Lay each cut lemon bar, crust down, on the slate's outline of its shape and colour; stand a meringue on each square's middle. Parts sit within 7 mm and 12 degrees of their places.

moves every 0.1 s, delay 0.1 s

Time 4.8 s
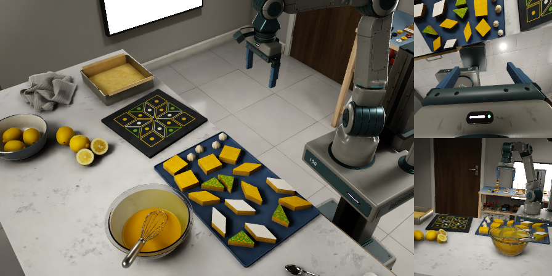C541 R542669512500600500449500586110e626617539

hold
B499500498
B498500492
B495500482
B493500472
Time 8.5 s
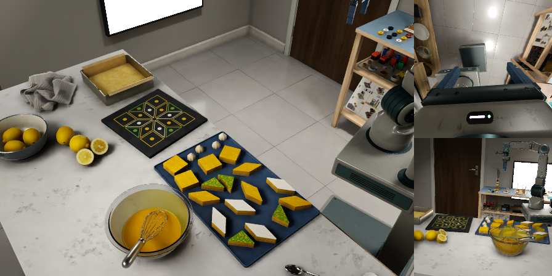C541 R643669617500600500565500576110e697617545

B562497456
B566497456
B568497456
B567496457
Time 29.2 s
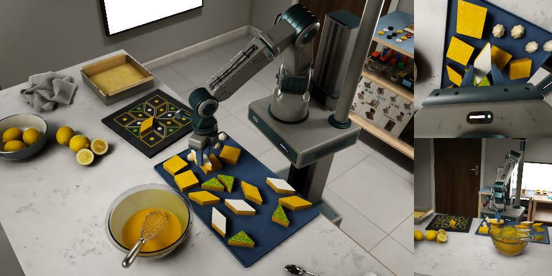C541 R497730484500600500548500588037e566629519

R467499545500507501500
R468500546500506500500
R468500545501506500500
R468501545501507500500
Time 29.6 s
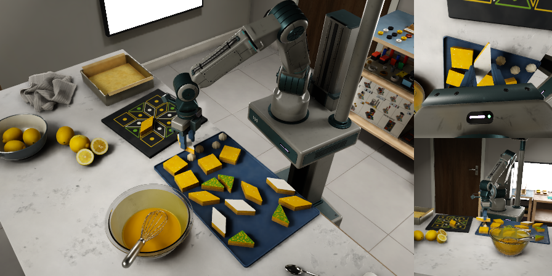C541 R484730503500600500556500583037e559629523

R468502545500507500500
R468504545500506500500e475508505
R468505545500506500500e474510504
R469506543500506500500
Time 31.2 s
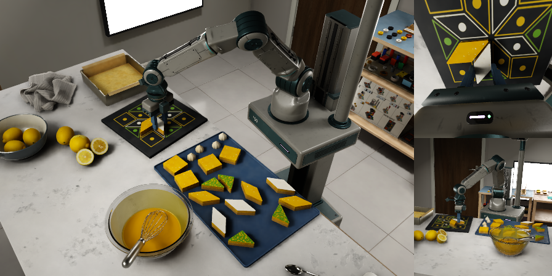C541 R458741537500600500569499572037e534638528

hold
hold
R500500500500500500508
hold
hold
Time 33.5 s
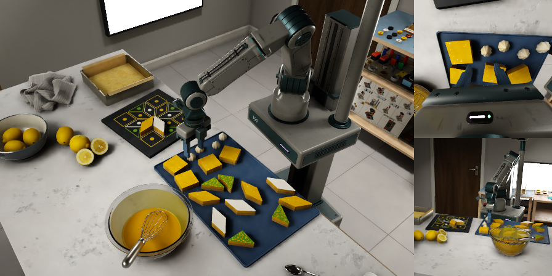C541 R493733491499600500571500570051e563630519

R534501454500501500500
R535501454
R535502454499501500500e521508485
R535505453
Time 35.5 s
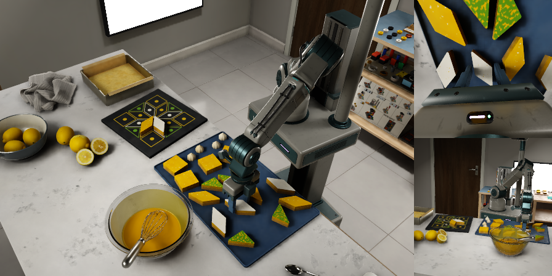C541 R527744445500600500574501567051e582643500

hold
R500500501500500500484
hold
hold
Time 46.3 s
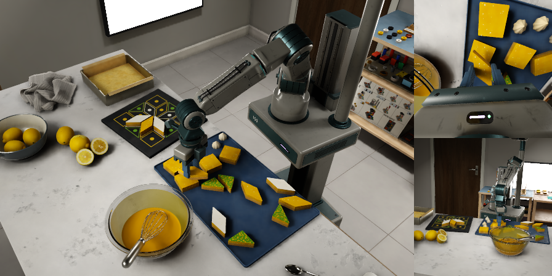C541 R488731471500600500559500580037e561639508

R472498548500502500500
R471499549500502500500
R471499548500503500500
R472499548
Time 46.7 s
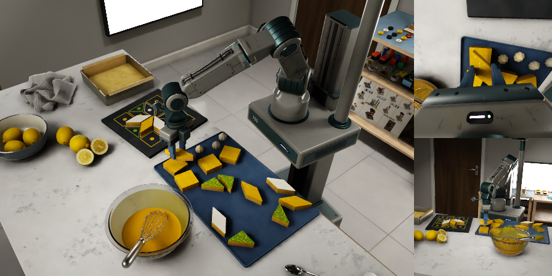C541 R476731491500600500562500579037e554637515

R472499548500502500500
R471499548501502500500e480503511
R471499547501502500500e479504511
R472500547500502500500e478505513
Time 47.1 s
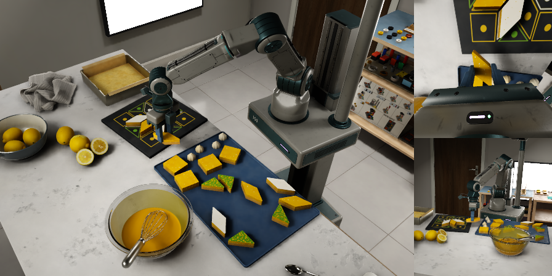C541 R464730511501600500564499577037e545636520

R471499549500503501500e476505515
R471500549e475507515
R472501548500502500500e474509516
R472504547500502500500
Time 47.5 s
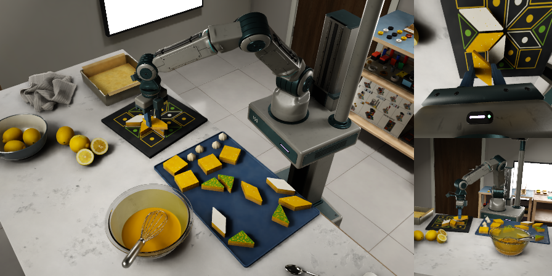C541 R452730531500600500566500575037e535639526

R472505548500502500500
R473506546500502500500
R475506543500502500500
R480505532
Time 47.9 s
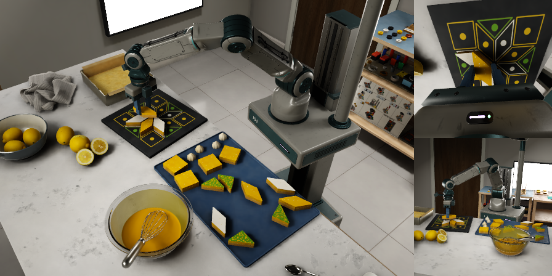C541 R441733550501600500569500572037e523644534

R487503521500501501500
R495501510
R499500503
hold
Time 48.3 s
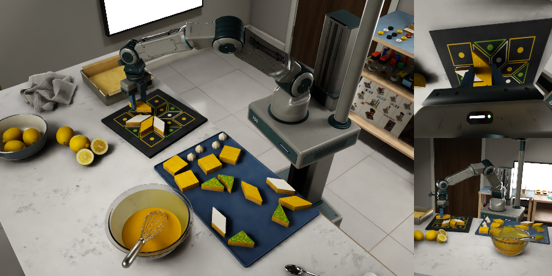C541 R436734558500600500570500572037e517647539

hold
R500499500
hold
hold
R500499500
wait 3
R499512500
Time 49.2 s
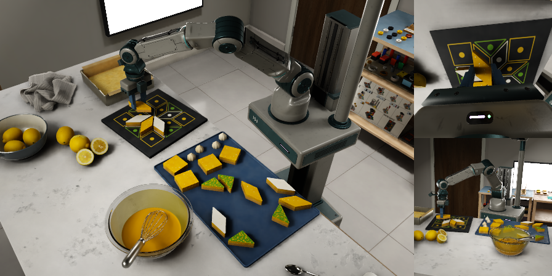C541 R436734558500600500570500572037e517647539

R498523501500499500500
R499523501
R500513501
hold
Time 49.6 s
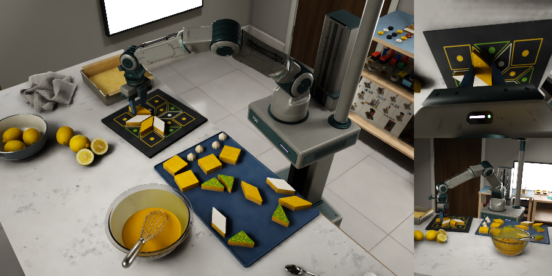C541 R435741558500600500569500572037e515650539

R500502500500500500508
hold
hold
hold
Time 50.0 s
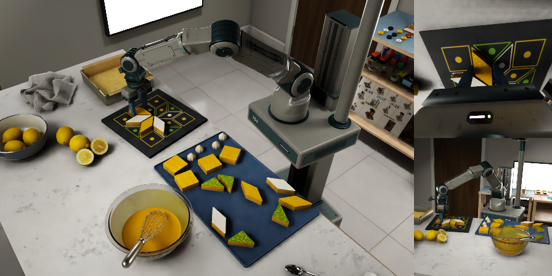C541 R435742558500600500569500572045e515651539

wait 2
R500490500
R501481499
R505479495
R512485489500499499500e513490491
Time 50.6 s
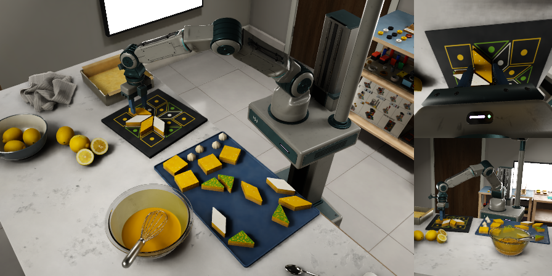C541 R436737558500600500569500572045e516649539

R522490478
R532494469500498500505
R538496463
R540497462500498500500
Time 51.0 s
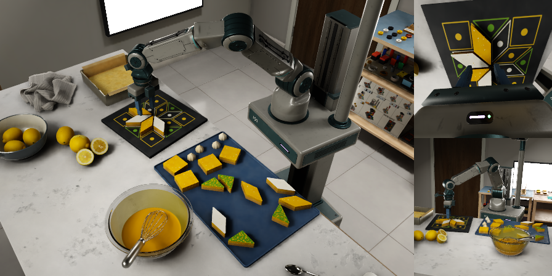C541 R446733548500600500568500574050e524643534

R540498461500498500500
R540499461500497500500
R540499461
R539499461500498499500
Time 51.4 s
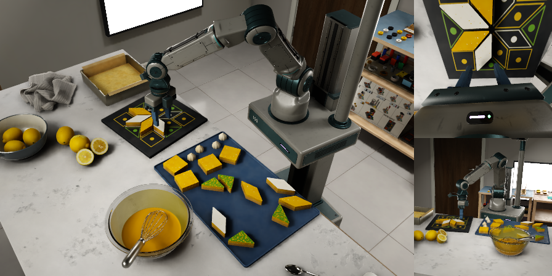C541 R463733532499600500565501576050e539634529

R539499461500498499500e532490491
R540500462500498499500e532491492
R540500461500498500500
R540500461500498500500
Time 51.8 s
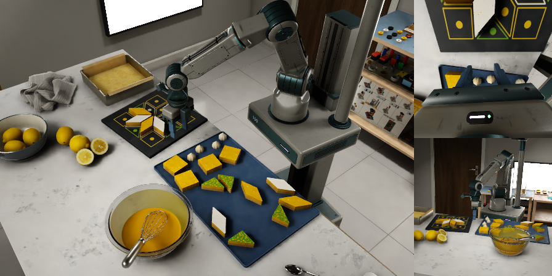C541 R479733516500600500563500578050e553630526

R540500461500497499500
R540500461
R539500462500498500500
R540500462500498500500
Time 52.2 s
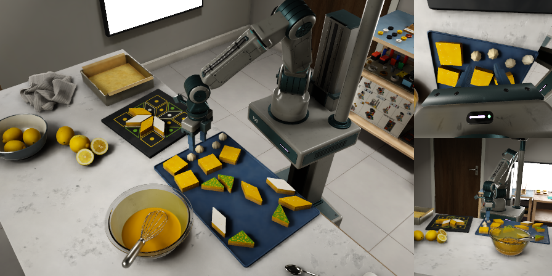C541 R496732500500600500561500580050e564627525

R540500462500498500500
R539500461499498500500e523500493
R539501461499497500500
R540502461
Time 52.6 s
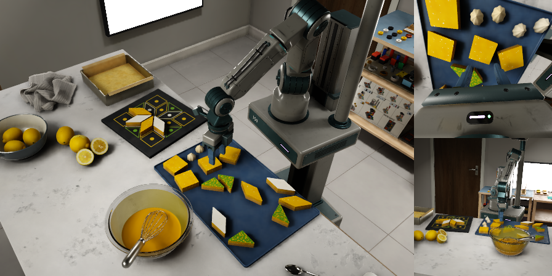C541 R513732484500600500558500581050e574626523

R540505461500498499500
R539507461500498499500
R538508462500498500500
R536507465500498500500
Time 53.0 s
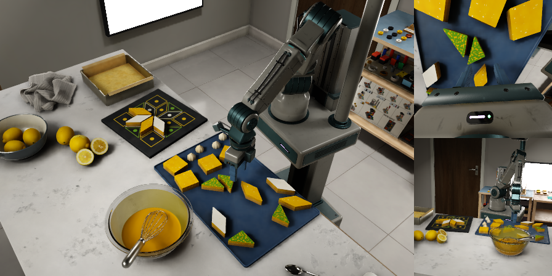C541 R529735468500600500556500583050e582628519

R528506474
R517504484
R508502492499499500500
hold
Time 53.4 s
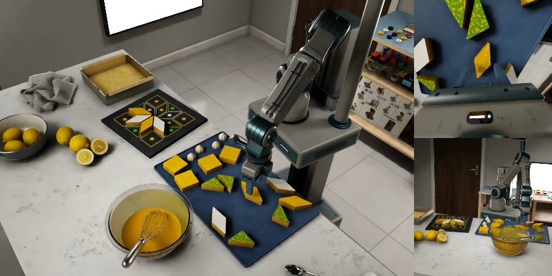C541 R539737458500600501554500584050e587631515

hold
hold
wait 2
R499500501
hold
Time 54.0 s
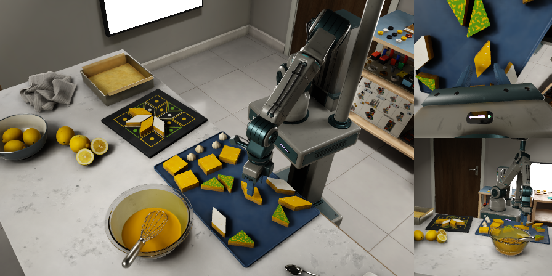C541 R540737458500600500554500584050e588631515

hold
hold
R500510500
R500519500
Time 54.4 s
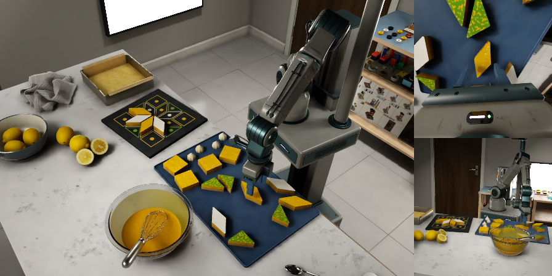C541 R540737458500600500554500584050e587631515

R500519500
R500511499
R500505500
hold
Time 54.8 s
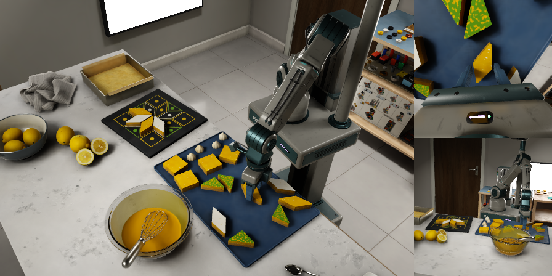C541 R540744458500600500554500584050e587633511

hold
R500499501500500500484
hold
hold
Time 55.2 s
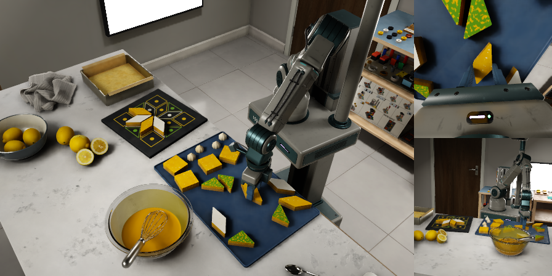C541 R540744458500600500554500584040e587633511

hold
R500500500
hold
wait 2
R500487500
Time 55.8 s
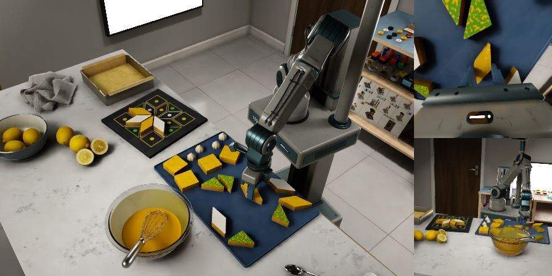C541 R540744458500600500554500584037e587633511

R499474501e505492511
R495471506500499500500
R490477513500498500500
R479484525500495500500
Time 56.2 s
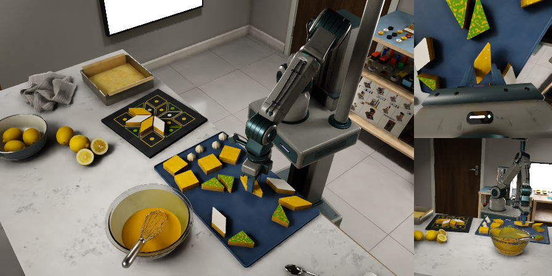C541 R538735460500600500553500585036e588630515

R470489536500493500500
R465493544500492500500
R464496545500492500500
R463497545501492500500
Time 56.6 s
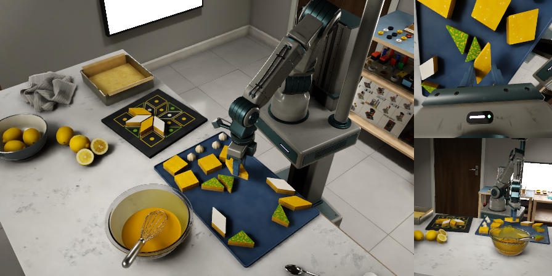C541 R526731475500600500544500590036e582625523

R463498545501492500500
R463499545501491500500
R464499546500491500500e483497511
R464499545500492500500
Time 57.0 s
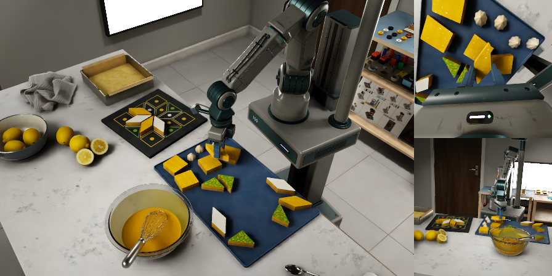C541 R510730493500600500533500595036e574622530

R463499545500492500500
R463499545500492500500
R463499546501492500500
R464500545501491501500
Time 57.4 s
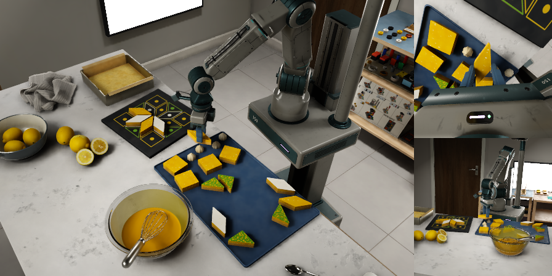C541 R495730512501600500522500598036e565622534

R463502545500491501500
R463504545500492500500
R463505545500492500500
R465506543501492500500e470511502
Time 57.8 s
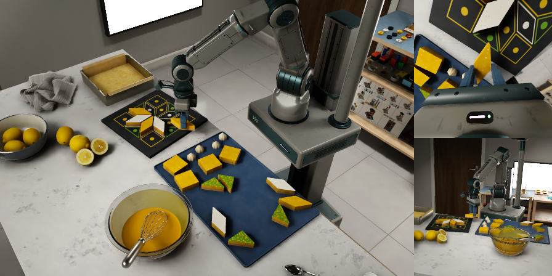C541 R480731530501600500510500600036e554624537

R468506541501492500500e471512503
R475504531500494500500e478509504
R484503520500496501500
R493501509
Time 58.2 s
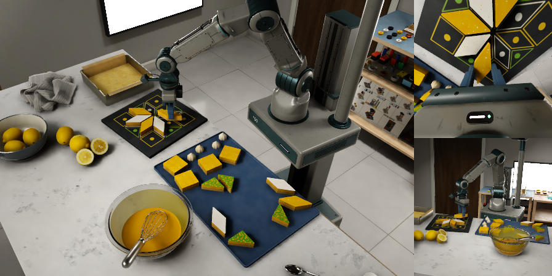C541 R468733545501600500500500600036e543628538

hold
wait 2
R500499500
hold
R500506500
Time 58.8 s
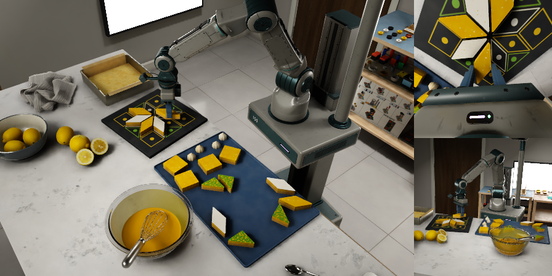C541 R466734546500600500499500600036e541629539

R500519500
R500523500
R500517500
R500508500
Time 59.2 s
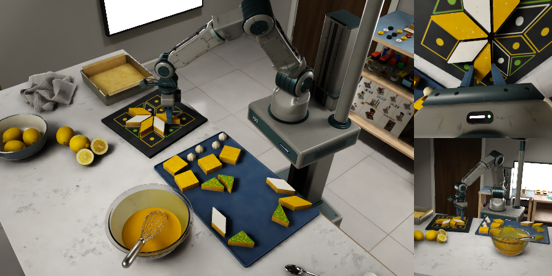C541 R466740546500600500499500600036e538631538

hold
R500501500500500500508
hold
hold
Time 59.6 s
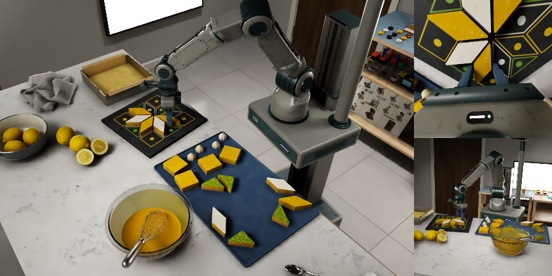C541 R466742546500600500499500600044e537632537

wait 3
R500490500
R501481499
R506480495
R513485489
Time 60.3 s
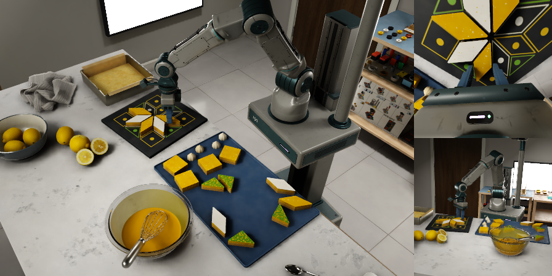C541 R467738546500600500499500600044e539630538

R524490479500502500500
R535493470500503500506
R542496465500502500500
R544497464500502499500
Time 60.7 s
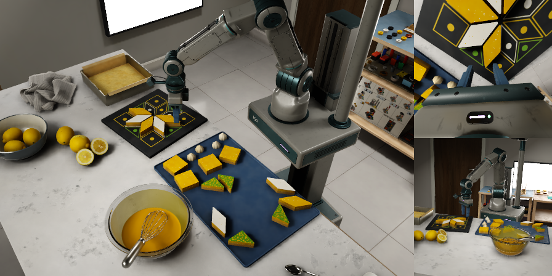C541 R476733538500600500501500600051e549625538

R544498463500503499500
R545499463500503500500e531491502
R545500462499503500500e529492503
R545499463499503500500
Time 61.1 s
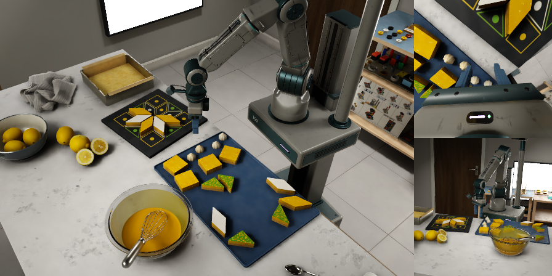C541 R494732523500600501505499600050e562620539

R544499463
R544500463500502499500
R544500463500503499500
R544500463500503500500
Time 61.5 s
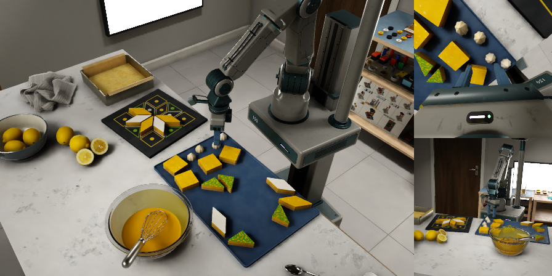C541 R513732508500600500508500600050e572618542

R544500463500503500500
R544500463500503499500
R544501462499503499500
R545502463499503500500
